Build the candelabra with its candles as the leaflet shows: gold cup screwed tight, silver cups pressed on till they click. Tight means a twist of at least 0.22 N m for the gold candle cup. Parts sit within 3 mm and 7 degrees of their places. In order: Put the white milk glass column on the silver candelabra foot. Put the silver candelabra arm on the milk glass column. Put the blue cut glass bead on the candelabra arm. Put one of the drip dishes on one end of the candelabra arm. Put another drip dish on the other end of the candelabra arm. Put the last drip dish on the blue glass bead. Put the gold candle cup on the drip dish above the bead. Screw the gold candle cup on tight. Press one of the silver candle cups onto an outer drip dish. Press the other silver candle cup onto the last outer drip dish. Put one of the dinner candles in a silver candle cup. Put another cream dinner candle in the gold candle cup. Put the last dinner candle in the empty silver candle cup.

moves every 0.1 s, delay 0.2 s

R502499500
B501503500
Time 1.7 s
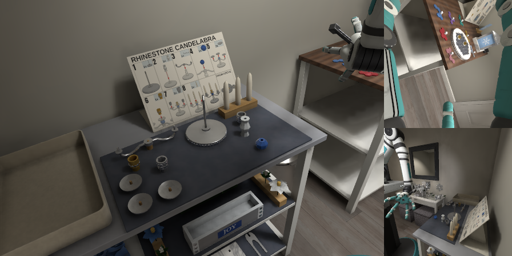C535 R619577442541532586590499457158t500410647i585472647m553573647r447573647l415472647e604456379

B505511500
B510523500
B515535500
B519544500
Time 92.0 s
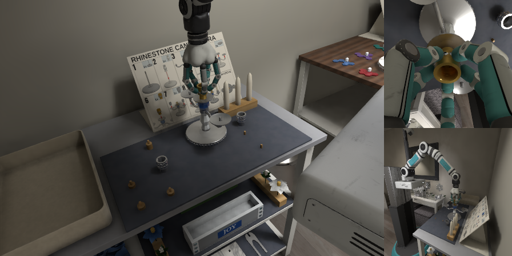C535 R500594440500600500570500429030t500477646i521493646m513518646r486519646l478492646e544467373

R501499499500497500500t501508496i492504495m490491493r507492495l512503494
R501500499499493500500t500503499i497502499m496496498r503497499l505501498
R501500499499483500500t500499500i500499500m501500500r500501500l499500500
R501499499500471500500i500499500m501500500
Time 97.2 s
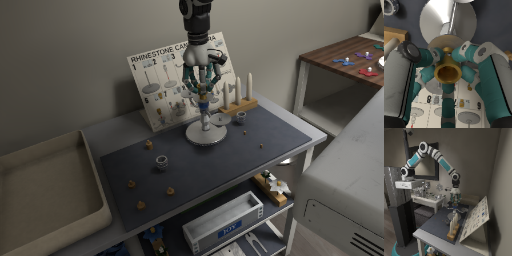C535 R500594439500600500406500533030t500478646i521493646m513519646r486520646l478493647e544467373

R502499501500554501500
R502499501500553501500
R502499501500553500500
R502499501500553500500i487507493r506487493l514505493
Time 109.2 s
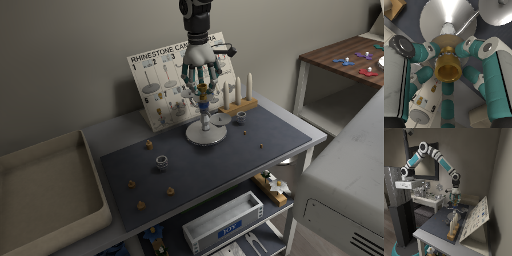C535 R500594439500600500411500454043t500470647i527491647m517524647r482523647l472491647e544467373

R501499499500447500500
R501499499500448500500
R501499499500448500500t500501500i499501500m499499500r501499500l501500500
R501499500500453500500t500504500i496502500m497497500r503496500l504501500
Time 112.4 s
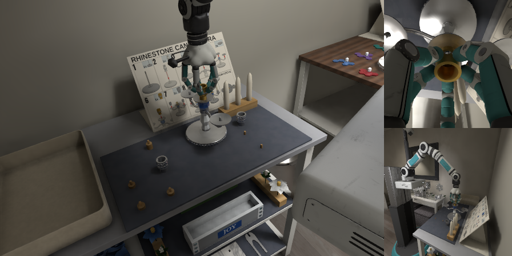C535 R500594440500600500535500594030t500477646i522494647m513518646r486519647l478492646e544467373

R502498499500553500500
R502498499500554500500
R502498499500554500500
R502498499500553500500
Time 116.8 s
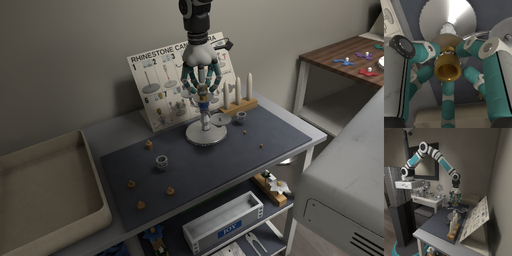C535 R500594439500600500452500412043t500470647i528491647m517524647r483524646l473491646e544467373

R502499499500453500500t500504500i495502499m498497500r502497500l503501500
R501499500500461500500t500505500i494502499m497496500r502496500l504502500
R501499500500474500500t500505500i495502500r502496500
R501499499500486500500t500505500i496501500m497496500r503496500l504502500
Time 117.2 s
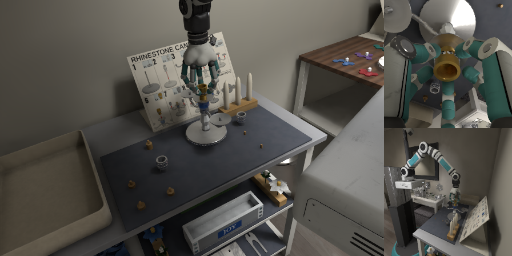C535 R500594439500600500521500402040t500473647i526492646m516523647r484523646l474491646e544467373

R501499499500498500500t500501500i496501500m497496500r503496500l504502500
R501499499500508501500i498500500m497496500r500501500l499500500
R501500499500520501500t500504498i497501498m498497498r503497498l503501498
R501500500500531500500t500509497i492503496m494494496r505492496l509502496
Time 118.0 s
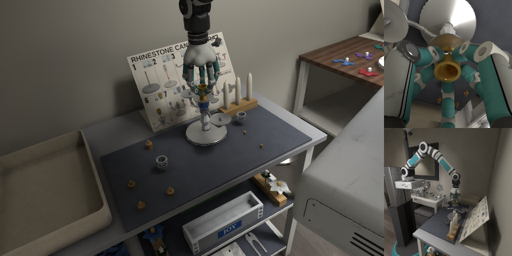C535 R500594440500600500487500401031t500477647i521493646m514518647r486520647l477493646e544467374

R501499500500553500500i487505493m490489492l514503493
R501499500500553500500t500511495
R501499500500553500500t500510495
R501499500500553500500l514502493
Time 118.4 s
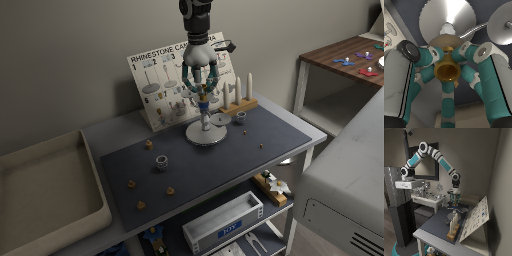C535 R500594439500600500421500439030t500477647i521493646m514518646r486520646l477493646e544467373

R501499500500553500500
R501499500500554500500
R502499501500554501500
R502500501500553501500
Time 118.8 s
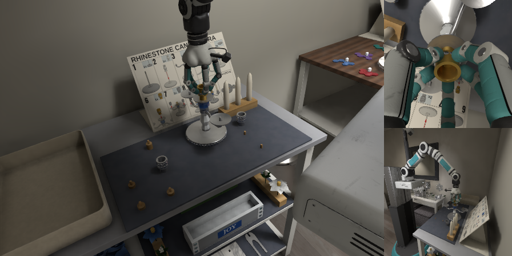C535 R500594439500600500401500513030t500477646i521493646m514518646r486520646l477493646e544467373

R502500500500553500500m489490493r508486493
R502500500500553500500
R502500500500553500500
R503500500500553500500
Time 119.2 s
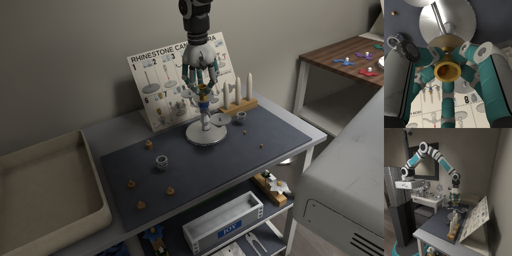C535 R499594439500600500440500580030t500477646i521493646m514518646r486520646l477493646e544467374

R503500500500553500500i488506494r507487493l514501494
R503500500500548500500
R503500500500540500500
R503500500500529500500
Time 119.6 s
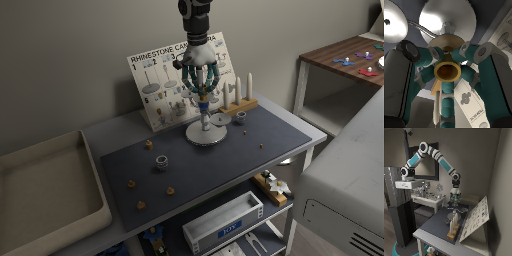C535 R499594439500600500513500599030t500477646i521493646m514518646r486519646l477493646e544467373

R503500499500519500500
R503500499500510500500
hold
hold
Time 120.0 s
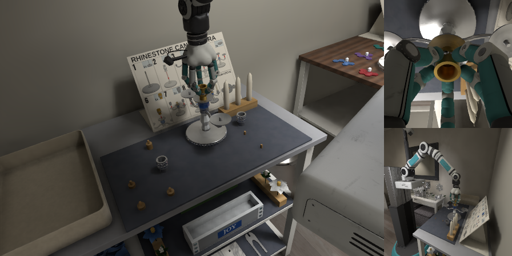C535 R499594440500600500550500587030t500477647i521493646m513518646r486519646l477492646e544467374

R503500499500504500500
R503500499500509500500
R503500499500518500500
R503500499500526500500
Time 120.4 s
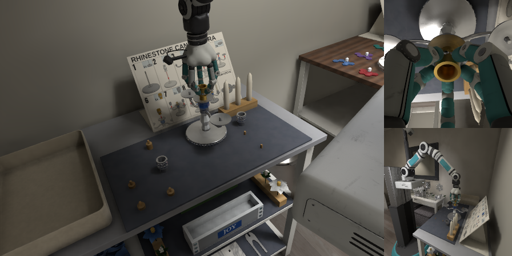C535 R499594440500600500555500584030t500477647i521493646m513518646r486519646l477492646e544467373

R503500499499529500500
R503500499499530500500i488506493m488491493
R503500499500530500500
R503500499500530500500
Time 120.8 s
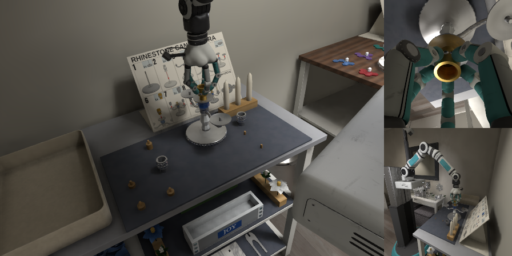C535 R499594440500600500581500558030t500477647i521493646m514518646r486519646l477493646e544468374

R502500499500530500500
R502500499500529500500
R502500499500522500500
R502500499500515500500i488508493m487492493r505486493l515500493
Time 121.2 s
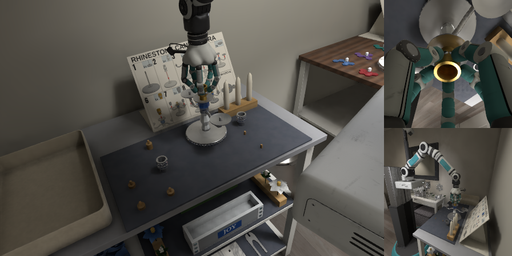C535 R500594440500600500598500518030t500477646i520492646m514518646r487520646l477493646e544468374

hold
Ri489509493m486493493l515498493
R502500499500501500500
hold
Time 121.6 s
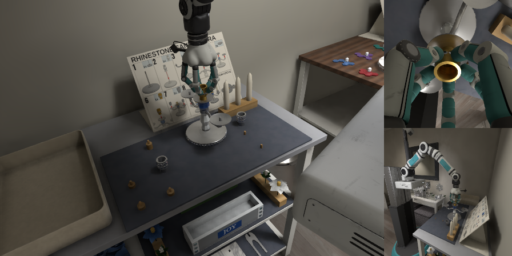C535 R500594440500600500600500501030t500477646i520492646m515517646r487520646l477494646e544467374

R502499499500502500500
R502499499500505500500
R502500499500510500500i489510493m485493493r504485493l516497493
R502500499500519500500
R502499499500527500500
R502499499499530500500
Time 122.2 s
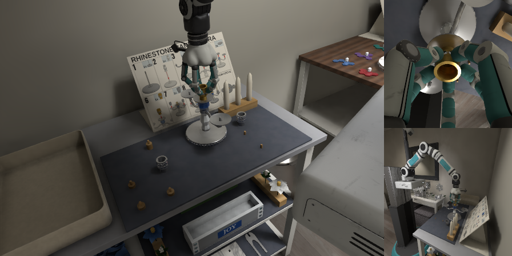C535 R500594440500600500600500494030t500477646i521492646m514517646r487519646l477493646e544467374

R502500499499530500500i490511494m484494493r503484493l516496493
R502500499500530500500
R501499499500530500500
R501499499500524500500i490515493r502485493l516494493
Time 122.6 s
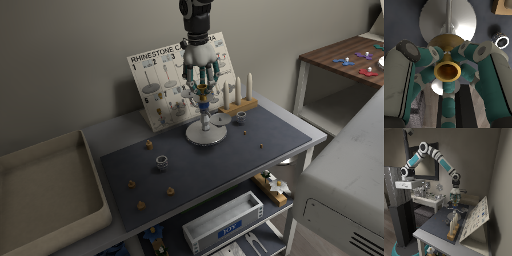C535 R500595440500600500590500456030t500477646i520491646m515517646r487519646l477494646e544468374

R502500499500516500500m487492493r500483493l514500494
hold
R502499499500504500500
hold
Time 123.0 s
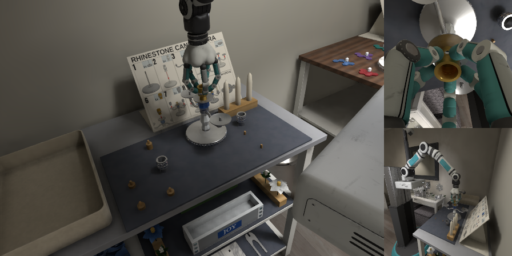C535 R500595440500600500571500430030t500477646i520489646m513519646r489520646l479490646e544467374

Rm487491492
Rt500508496i491508495m491493494r503489495l511501495
Rt500503499i498504499m497498499r500495499l504500499
Rt500499500i501500500m500501500r499500500l499500500
R502498499
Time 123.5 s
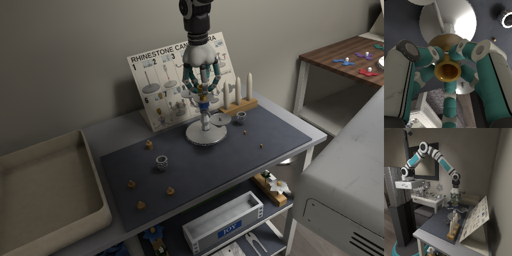C535 R500594440500600500570500429030t500477647i519488646m514518646r490521646l479490646e544467374

R502497500t500499500i501501500m499501500r498500500l499499500
R502489500502497501500i501501500m500501500r499501500
R504479500505492503500t500500499
R509471501507488505500t500496499i504500499m503504500r497503499l497498499
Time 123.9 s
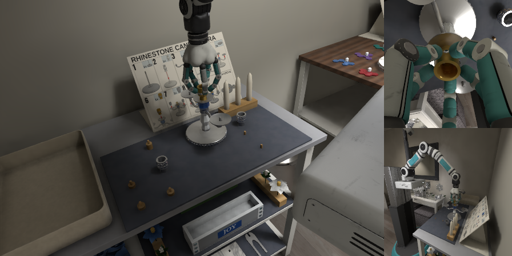C535 R500594440500600500569500428034t500474647i521487646m514519647r488522646l476490646e545467373

R516469503508486505500t500493500i509500500m505507500r494505500l492499500
R525478507509485505500i509501500r494504500l493500500
R531491510509485506500t500496500r495503501
R534505511509486506500i503501500
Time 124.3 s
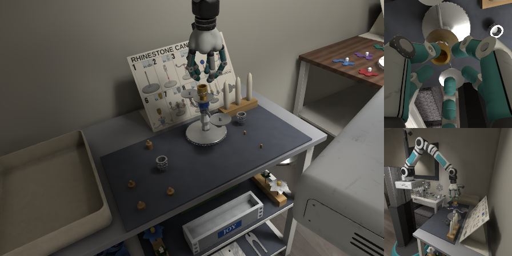C535 R504582441492599510581513443043t500470647i526488646m517524646r485525646l472489646e551458367

R532514510508486505500i502501500
R528519508508486505500r499500500
R525520507508487505500
R522520506507488504500
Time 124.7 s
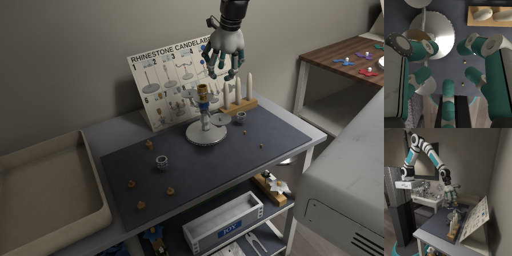C535 R517585446480596519589526463049t500467646i531489646m519527647r481527647l469489646e559454367

R519520505506489504500
R516519504506490504500
R514519503506491503500
R513519503506490503500
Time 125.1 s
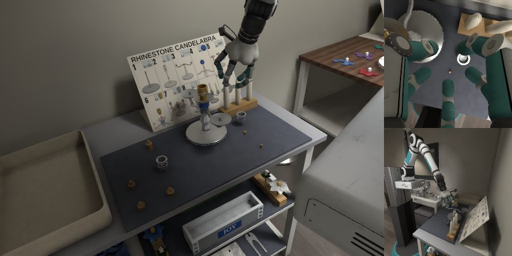C535 R525594449470592524592535482050t500467646i532489646m519527647r481527647l469489646e564457372

R512521502506490504500
R511524503507490504500
R510525503508489504500
R508523502507489504500
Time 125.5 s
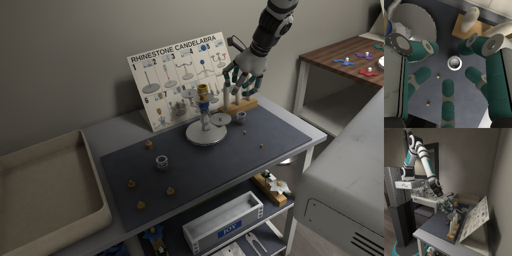C535 R530603451462588527591540498050t500467646i532489646m519527647r481527647l469489646e567462378

R505519501506491503500
R502511500503495502500
R501504499
hold
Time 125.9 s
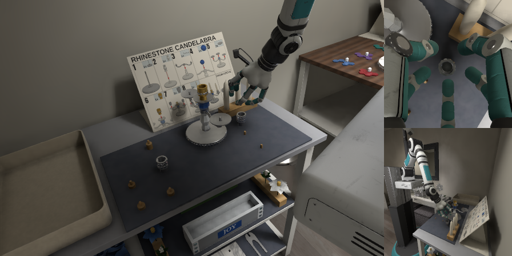C535 R533613452453584528588544514050t500467646i532489646m519527647r481527647l469489646e570470386

R500499498
hold
R500503498498500497500
R500508498495500492500
R500510499494500490500
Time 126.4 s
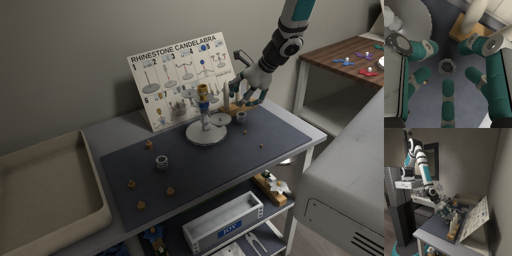C535 R533613452453584528588545515050t500467646i532489646m519527647r481527647l469489646e571471387

R500510499494500489500
R500510499494500489500
R499511499493500490500
R500511499493500490500
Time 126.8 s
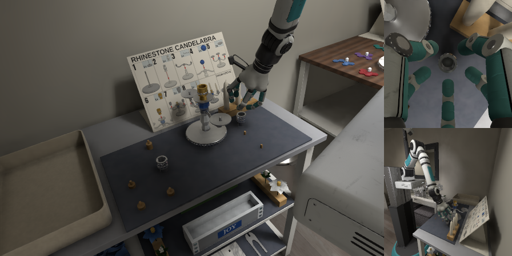C535 R533618451465591521593534512050t500467646i532489646m519527647r481527647l469489646e567473387

R500511499493500489500
R500513499493500488500
R500514500492500487500
R500514499492500486500t500502500i499501500m499498500r501498500l501501500
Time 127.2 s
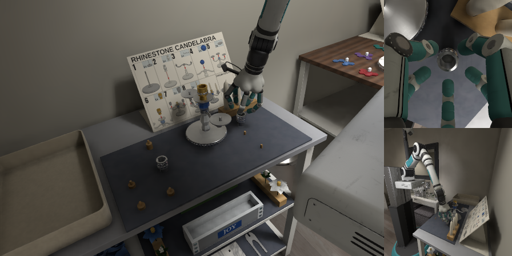C535 R533622451477596513597522510050t500467646i532489646m519527647r481527647l469489646e562477389

R501512500494500489500t500505500i496502500m497496500r503496500l504502500
R501510500497500493500
R501509499t500505500i496501500m497496500r503496500l504501500
R500508499499500499500t500505500i496501500m497496500r503496500l504501500
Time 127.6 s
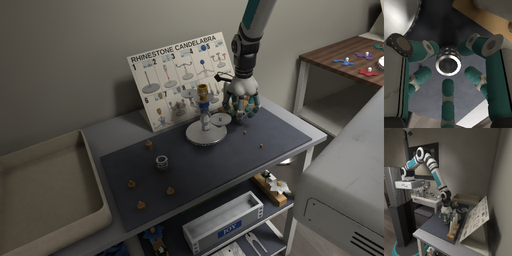C535 R533629451497600501600503509046t500469646i531490646m518525647r482525647l470490646e556485392

R500505499t500505500i496501500m497496500r503496500l504501500
R500501499t500505500i496501500m497496500r503496500l504502500
Rt500499500i496501500m497496500r503496500l504502500
Ri496501500m500499499r500500499l504502500
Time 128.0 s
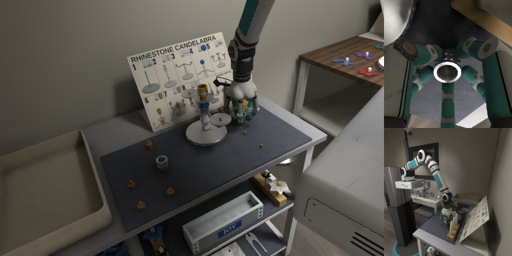C535 R533633451500600499600500508035t500475647i526492646m515521647r485521647l475492646e555489393

Ri496501500m500500499r500500499l499500500
Rt500502499i499500499m498497498r502497498l502501499
Rt500512495i486505492m489486492r511485492l515505492
Rt500520490i475508485m482476484r517476484l527509484
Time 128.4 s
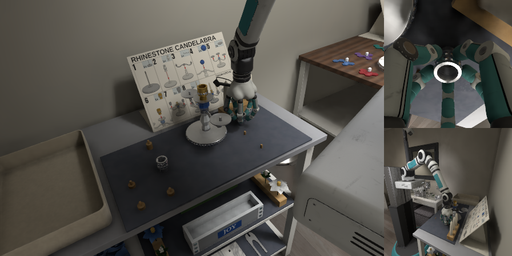C535 R533633451500600499600500508034t500474647i523492647m515520647r485520647l476492647e555489393

R501496499i477508486m484479485r516478485l525508485
R501486499
R500474499501499500500
R498463496501496500500t500517491
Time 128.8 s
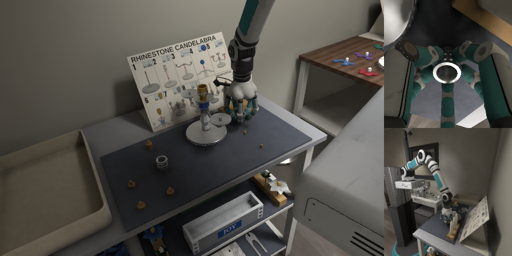C535 R533632451500600499600500508029t500477646i521492645m514517646r487518646l478493646e555489393

R496455492500493500500
R493453487499492500500t500519490i477508486m483479484r517478484l526508484
R490455482499492500500t500521488i474509483m481477481r519476481l529509481
R486458478500492500500t500523486i471510480m479475478r520474478l532510478
